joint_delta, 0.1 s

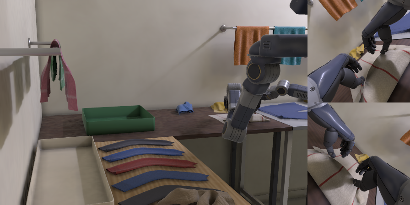R joints 39 50 -79 93 23 -46 31, 595 -52 54, 34 16 -93, 84 39 37, 20, tips 15 29 124, 21 64 125, 4 64 125, -13 65 122, -27 67 110. L joints 18 28 -39 94 18 -56 0, 593 54 52, 33 -15 -93, -84 39 -37, 20, tips 15 -29 125, 21 -64 125, 4 -64 125, -13 -65 122, -27 -67 109. Torso joints 475. Base. Camera -1116 980 468, 95 -25 -19, -26 -97 0

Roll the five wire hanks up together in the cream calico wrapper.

R497499500487501511496501t500499500i500501500m500501500l500500500 L498501501487502512497501t500500500i500500500m500500500r500500500l500500500 B500500500
